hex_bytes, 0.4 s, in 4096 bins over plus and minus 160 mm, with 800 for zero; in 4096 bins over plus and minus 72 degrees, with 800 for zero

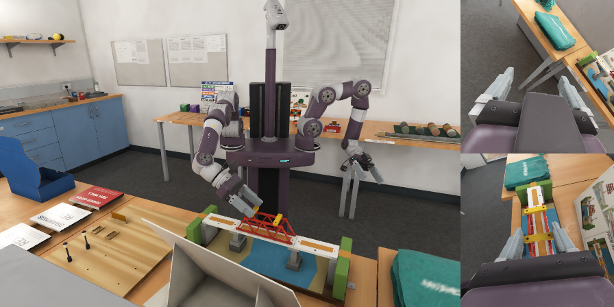R 61 473 774, 74 56 -38, -46 0 -89, 57. L 603 544 1103, 11 41 -91, -89 -36 -27, 94. Base. Camera 651, -1 35 94, 100 3 0

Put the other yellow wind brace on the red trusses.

7A17FD845800800800844800800800800800800000800800800
